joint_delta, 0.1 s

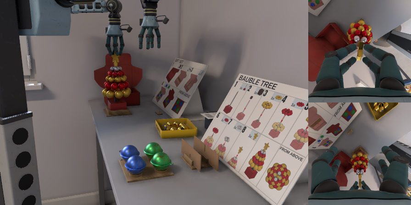R joints 96 51 -94 97 -86 90 41, 500 -234 1111, 0 0 -100, -100 -9 0, 100, tips 19 -58 131, 19 58 131, -19 58 131, -19 -58 131. L joints 87 6 -89 75 -93 90 -99, 483 -40 1074, 0 0 -100, -98 -20 0, 15, tips 19 17 130, 19 -14 131, -19 -16 131, -19 15 131. Torso joints 824. Base. Camera -596 -904 1168, 83 49 -25, 51 -86 0

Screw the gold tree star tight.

R500500500500500500500501t500501499i500500500m500500500r500501500 L502499508499501510823505t500501500i500496500m500498500r500502500 B500500500
